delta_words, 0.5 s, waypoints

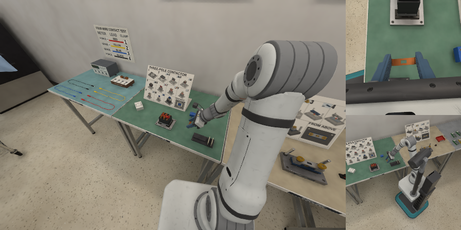R 109 578 480, -52 81 29, 37 -9 92, 44. Base. Head 9 46. Camera 687, 0 72 69, 100 0 0

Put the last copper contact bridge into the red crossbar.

R left 115 up 12 away 71 tipnear 2 cw 2 tipleft 2 close 8 B500500500
